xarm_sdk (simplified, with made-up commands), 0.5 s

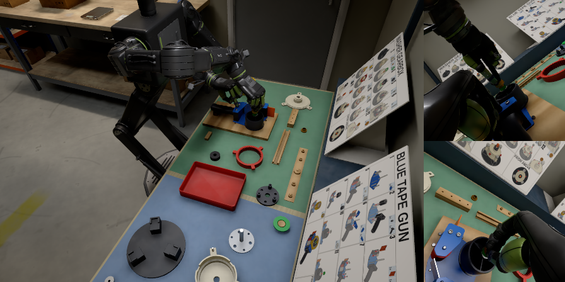R 476 -63 110, 3 1 -100, 98 -20 2, 0, tips 14 40 123, 22 51 123, 6 52 123, -10 43 57, -22 41 52. L 391 -36 80, 64 -19 -75, -72 20 -66, 0, tips 21 -44 80, 18 -45 123, 6 -44 74, -10 -40 66, -22 -38 60. Base. Camera 712 -920 799, -33 63 -70, 92 40 -7
right.set_servo_cartesian([475.5, -62.9, 110.5, 178.6, -0.6, 78.6])
right.set_gripper_position(0)
right.move_thumb(14.4, 39.7, 123.2)
right.move_index(22.3, 50.9, 122.5)
right.move_middle(5.7, 52.5, 122.7)
right.move_ring(-10.0, 42.6, 57.2)
right.move_little(-22.0, 41.5, 51.8)
left.set_servo_cartesian([390.9, -36.2, 80.3, -138.4, -0.8, -105.9])
left.set_gripper_position(0)
left.move_thumb(21.0, -44.1, 80.2)
left.move_index(17.6, -44.8, 123.4)
left.move_middle(6.1, -43.5, 74.4)
left.move_ring(-9.8, -40.4, 66.2)
left.move_little(-21.9, -38.3, 59.7)
base.move(0.0, 0.0, 0.0)

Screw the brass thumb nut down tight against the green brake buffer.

right.set_servo_cartesian([474.1, -65.5, 89.2, 179.6, 0.1, 69.8])
right.move_thumb(15.7, 42.2, 122.7)
right.move_index(23.3, 55.9, 124.5)
right.move_middle(5.7, 55.5, 124.7)
right.move_ring(-10.1, 41.9, 58.6)
right.move_little(-20.9, 40.7, 54.2)
left.set_servo_cartesian([391.8, -35.7, 72.4, -139.4, -0.6, -105.9])
left.move_thumb(21.6, -44.2, 80.9)
left.move_index(19.7, -34.6, 118.4)
left.move_middle(6.2, -43.5, 74.8)
left.move_ring(-9.5, -40.2, 66.7)
left.move_little(-21.8, -38.5, 60.3)
